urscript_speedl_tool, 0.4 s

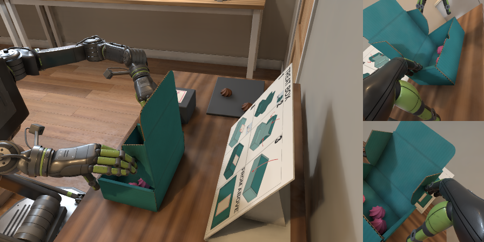R -182 499 443, 56 83 7, 82 -56 10, 96, tips 15 -12 123, 20 105 124, 4 106 126, -13 107 122, -28 104 102. L -129 569 736, 19 92 -33, -27 38 88, 96, tips 15 12 123, 20 -108 123, 3 -110 125, -12 -107 122, -28 -104 102. Base. Camera 636, -3 62 79, 100 5 0

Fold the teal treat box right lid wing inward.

speedl(in_tool([0.084, 0.049, 0.051, 0.19, -0.26, 0.45]), a=5) # right
rq_move(0) # right
set_thumb([0.000, 0.000, 0.000]) # right
set_index([0.006, 0.000, 0.000]) # right
set_middle([0.000, 0.000, 0.000]) # right
set_ring([0.000, 0.000, 0.000]) # right
set_little([0.000, 0.000, 0.000]) # right
speedl(in_tool([-0.001, 0.001, 0.001, 0.00, 0.00, 0.00]), a=5) # left
rq_move(14) # left
set_thumb([0.000, 0.000, 0.000]) # left
set_index([0.001, 0.007, 0.002]) # left
set_middle([0.000, 0.005, 0.001]) # left
set_ring([0.000, 0.000, 0.000]) # left
set_little([0.000, 0.000, 0.000]) # left
set_base([0.000, 0.000, 0.000])
